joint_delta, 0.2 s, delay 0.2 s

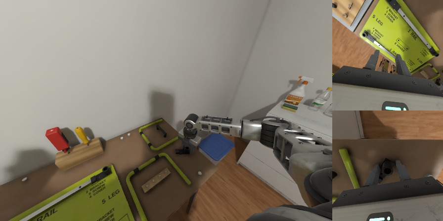R joints 49 56 -70 90 68 -75 100, 436 -323 19, 1 0 -100, -92 -40 0, 46. L joints 17 125 -26 128 -65 66 -120, 279 399 267, 0 0 -100, 65 -76 0, 46. Torso joints 468. Base. Head -26 34. Camera 120 -38 561, 75 -36 -55, -43 -90 0

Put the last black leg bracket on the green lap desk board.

R504504503507503493502454 B500500500
